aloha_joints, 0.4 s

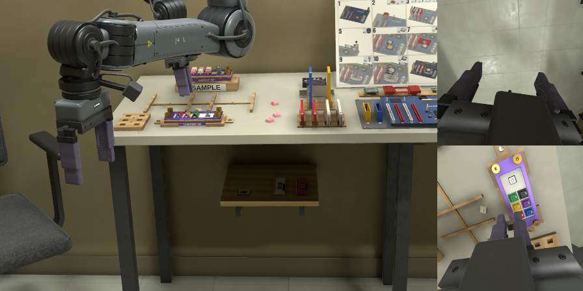R joints 51 24 -94 89 -72 -28 -33, 320 -100 83, -14 -2 -99, -8 100 0, 16. L joints -1 2 70 101 5 -103 -75, 166 627 169, 0 0 -100, 0 -100 0, 94. Torso joints 584. Base. Camera -470 1595 616, 36 -87 -35, -93 -37 -5
[-0.010, 0.037, 1.216, 1.760, 0.092, -1.791, -1.306, 1.00, 0.893, 0.421, -1.647, 1.557, -1.264, -0.490, -0.572, 0.17, 0.584, 0.000, 0.000, 0.000]

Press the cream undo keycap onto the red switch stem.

[-0.008, 0.037, 1.217, 1.760, 0.092, -1.792, -1.307, 1.00, 0.900, 0.329, -1.712, 1.438, -1.217, -0.477, -0.759, 0.12, 0.584, 0.000, 0.000, 0.000]
